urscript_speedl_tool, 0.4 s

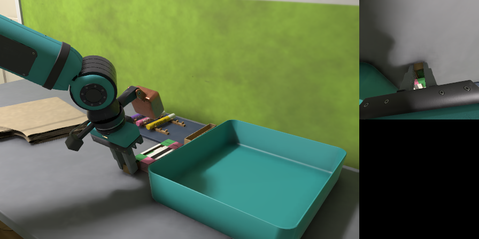R -110 397 699, 21 94 27, -80 0 61, 22. Camera 1197, 1 37 93, 100 -2 0

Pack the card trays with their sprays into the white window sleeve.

speedl(in_tool([-0.009, -0.001, 0.003, 0.00, 0.01, 0.00]), a=5)
rq_move(187)
